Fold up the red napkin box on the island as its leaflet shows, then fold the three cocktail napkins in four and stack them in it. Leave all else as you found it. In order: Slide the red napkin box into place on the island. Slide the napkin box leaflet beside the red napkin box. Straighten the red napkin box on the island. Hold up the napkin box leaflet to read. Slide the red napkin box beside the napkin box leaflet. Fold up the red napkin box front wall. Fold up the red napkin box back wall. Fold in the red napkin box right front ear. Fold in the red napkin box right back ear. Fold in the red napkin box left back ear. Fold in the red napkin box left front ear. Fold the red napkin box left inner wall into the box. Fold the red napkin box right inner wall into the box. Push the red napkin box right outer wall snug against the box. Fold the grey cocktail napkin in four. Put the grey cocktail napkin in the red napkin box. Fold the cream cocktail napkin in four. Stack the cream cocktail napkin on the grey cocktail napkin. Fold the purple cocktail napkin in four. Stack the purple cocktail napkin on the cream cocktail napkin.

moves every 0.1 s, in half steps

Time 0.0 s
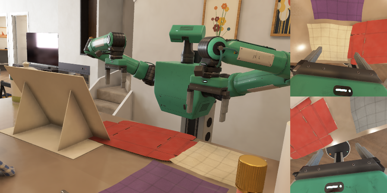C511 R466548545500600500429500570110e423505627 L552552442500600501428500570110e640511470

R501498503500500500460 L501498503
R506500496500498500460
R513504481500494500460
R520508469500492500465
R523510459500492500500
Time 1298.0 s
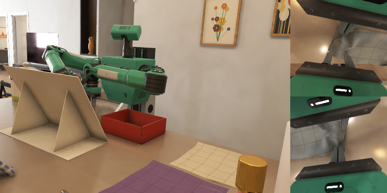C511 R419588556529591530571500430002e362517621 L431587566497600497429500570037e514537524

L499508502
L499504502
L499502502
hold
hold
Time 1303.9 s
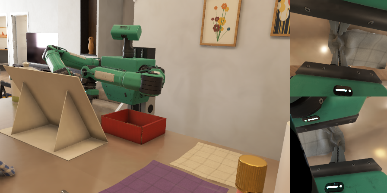C511 R419588556529591529571500430002e363517621 L428590569498600497429501570005e509539524

hold
hold
L499506504
hold
L501508504
hold
hold
hold
hold
L501506504
hold
hold
L501508504
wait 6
L501506504
hold
hold
L501508504
hold
hold
hold
hold
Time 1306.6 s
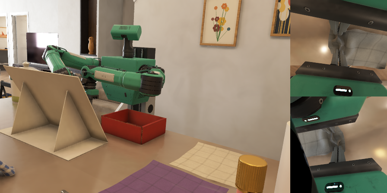C511 R419588556529591529571500430002e363517621 L428590569498600497429501570005e509539524

R499494502498498499500 L499496502
R499488502497498501500 L500486500497498501500
R499482504497498503500 L500480500497496503500
R499480504 L499478502497498503495
R499478504497496501500 L497476503497498503500
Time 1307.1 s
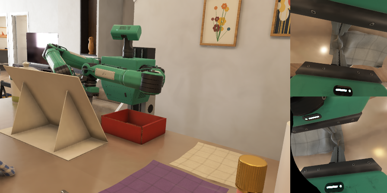C511 R419585556527592528572500431002e363515622 L428586568496600495428501569002e509537524

R497476503497496501500 L497476503
R497474503497498503500 L497474503497498501500
R497472503497498503500 L497472503497496503500
R497470503 L495468502
R494468504497498501500 L495468502497498501500
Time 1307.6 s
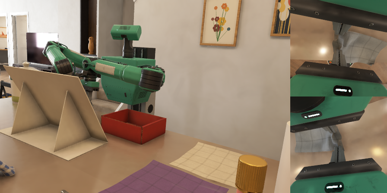C511 R418578556524593527574500433002e363511623 L427579568494600493426501567002e508533525

R492468504497496501500 L492468504497498501500
R492466504497496503500 L492466506497498503500
R492464504 L492462504497498503500
R490462505497498501500 L492462504497498503500e492476504
R488460504497498501500 L490460505497496503500e490472505
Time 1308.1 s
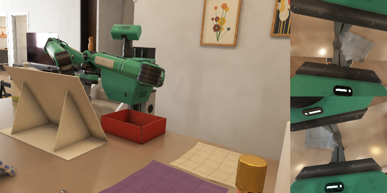C511 R415569556522594525576499435002e363506626 L425570569492599490424500566002e507528526

R487460506497496503500 L490460505
R489462507 L490460505497498501500
R488460504497498501500 L488458504497498503500
R488458504497498501500 L488458504497498503500
R487458506497498503500 L488458504497496503500
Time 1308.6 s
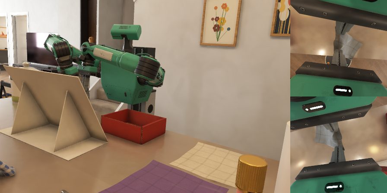C511 R412558557520595523577499436002e362501629 L422559569490599488423500564002e504521527

R487458506497496503500 L487456506
R485458505 L487458506497498501500
R485456505497498501500 L488458504495498502500
R485456505497498503500 L488458504
R487458506e508480507 L487456506497498503500e495458513
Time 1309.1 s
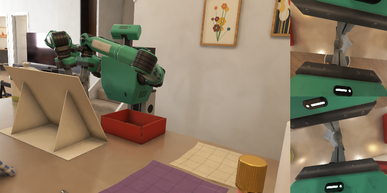C511 R408547558517596521579499438002e362495632 L418548570488598485422500562002e500515529

R488458504497498501500 L488458504497496501500e502444518
R490458505497498501500 L490458505e498456516
R489460507499498502500 L490458505
R490462505 L490460505499500502500
R490460503 L492460506
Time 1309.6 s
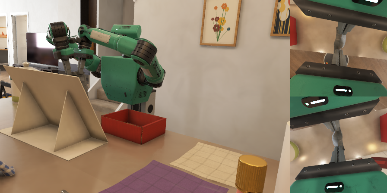C511 R405537558516597521579500439002e364491634 L415537570488598484421500561002e499504533

R492460506 L492460504e497468514
R494462506 L494462504e504456518
R494464506 L494462506e500464517
R494466504 L494464504
R494466504 L495466502
